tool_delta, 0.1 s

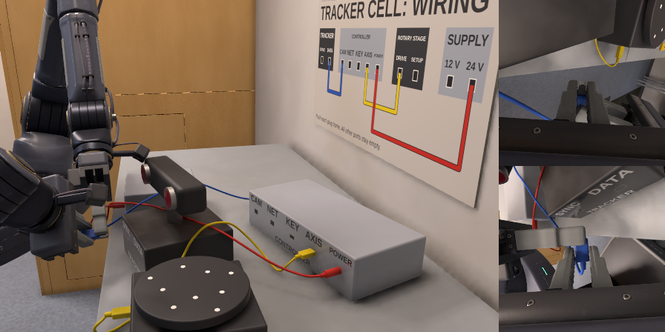R -272 321 639, 11 66 75, 24 71 -66, 17. L -250 321 656, 24 70 -67, 22 -71 -67, 11. Base. Camera 415, 0 30 95, 100 0 0

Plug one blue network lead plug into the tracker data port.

R500500500500500500483 L500500500500500500489 B500500500
